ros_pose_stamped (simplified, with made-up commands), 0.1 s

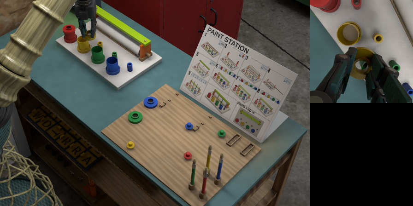R 661 122 159, 0 0 -100, 69 -72 0, 28. Base. Camera -153 -1259 1407, 44 51 -73, 76 -65 0
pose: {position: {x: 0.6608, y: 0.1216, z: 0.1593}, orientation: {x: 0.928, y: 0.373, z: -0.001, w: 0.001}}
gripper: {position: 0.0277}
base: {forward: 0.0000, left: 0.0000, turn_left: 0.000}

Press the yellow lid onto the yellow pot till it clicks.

pose: {position: {x: 0.6578, y: 0.1653, z: 0.1551}, orientation: {x: 0.927, y: 0.375, z: 0.002, w: -0.001}}
gripper: {position: 0.0005}
